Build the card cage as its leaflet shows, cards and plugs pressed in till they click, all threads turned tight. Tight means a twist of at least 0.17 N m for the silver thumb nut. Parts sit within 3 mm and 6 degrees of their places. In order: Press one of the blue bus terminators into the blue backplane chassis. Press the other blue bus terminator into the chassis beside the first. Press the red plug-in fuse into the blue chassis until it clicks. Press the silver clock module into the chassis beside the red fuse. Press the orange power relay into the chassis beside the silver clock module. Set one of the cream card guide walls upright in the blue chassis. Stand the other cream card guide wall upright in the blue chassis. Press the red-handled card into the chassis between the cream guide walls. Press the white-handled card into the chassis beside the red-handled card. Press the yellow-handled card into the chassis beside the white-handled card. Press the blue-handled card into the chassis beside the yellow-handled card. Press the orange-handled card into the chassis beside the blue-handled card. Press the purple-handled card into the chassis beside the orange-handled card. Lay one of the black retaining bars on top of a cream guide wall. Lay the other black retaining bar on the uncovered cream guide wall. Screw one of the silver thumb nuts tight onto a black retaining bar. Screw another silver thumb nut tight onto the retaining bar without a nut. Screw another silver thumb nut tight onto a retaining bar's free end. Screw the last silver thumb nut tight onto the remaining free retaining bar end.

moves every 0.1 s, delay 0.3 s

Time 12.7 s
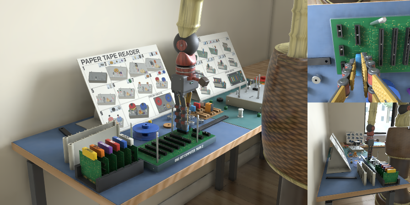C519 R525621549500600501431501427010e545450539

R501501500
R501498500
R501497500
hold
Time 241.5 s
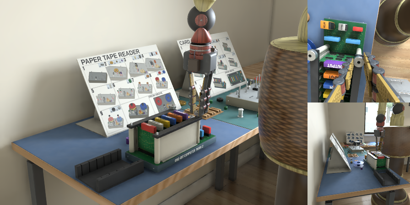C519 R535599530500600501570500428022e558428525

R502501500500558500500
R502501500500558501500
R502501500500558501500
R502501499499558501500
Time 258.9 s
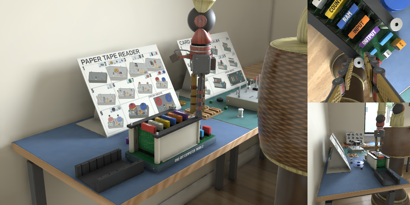C519 R535600530500600500497500600029e556428526

R501499500500449500500
R502499500500443500500
R502498500500442500500
R501498501500442500500
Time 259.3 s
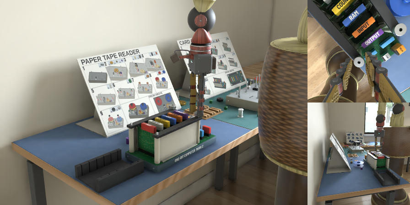C519 R535600530501600500466500594030e555428526

R500499501500442500500
R501499500500442500500
R501498500500442500500
R501498500500443500500
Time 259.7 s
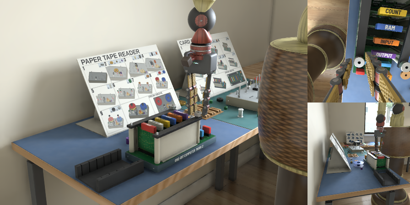C519 R535600530501600500408500538030e553427526

R501499500500443500500
R501499500500442500500
R501499500500442500500
R501498500500443500500
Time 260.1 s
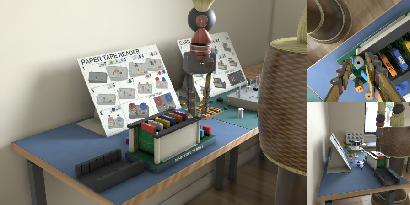C519 R535600530500600500409500458030e549427527

R502499500500443500500
R502499500500443500500
R503499500500443500500
R502498500500443500500
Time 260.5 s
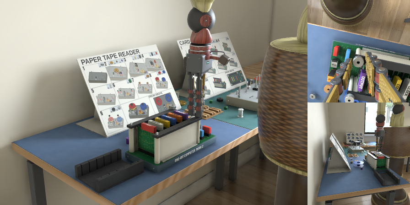C519 R534600530500600500471500404030e547426528

R501499500501443500500
R502499500501443500500
R502499500500443500500
R503499499500443500500
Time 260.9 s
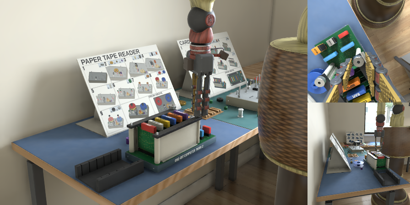C519 R535599530500600500542500409030e546426528

R502499500500443500500
R501498500500443500500
R503499500500443500500
R501499500500443500500
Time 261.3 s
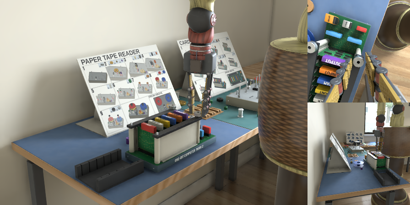C519 R535600530500600500598500480030e546426527

R502499500500443500490
R502499500500443500500
R502499500500455501500
R502499500500477501500
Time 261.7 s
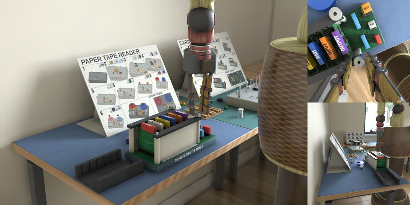C519 R535600530501600500587499550030e546426527

R502499500500506500500
R502499500500534500500
R501499499500552500500
R502499499500558501500
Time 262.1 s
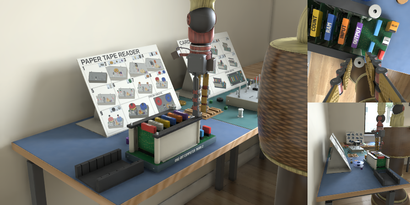C519 R535600530500600500542500591025e546426527

R502499499500559501496
R501499499499559501500
R501499499499559500500
R501499499499558500500
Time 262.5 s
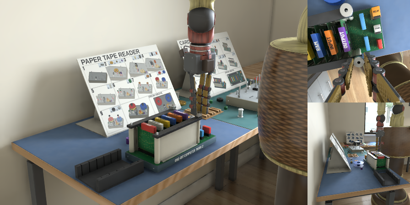C519 R535600530500600501591500541023e547426527

R501499499500558501500
R501499499500559501500
R501499499499559501500
R501499500499558501500
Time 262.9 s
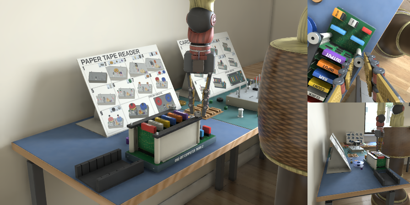C519 R535600530501600501592500460023e547426527

R501499500499558501500
R501499500500559501500
R501499500500559501500
R501499500500558501500
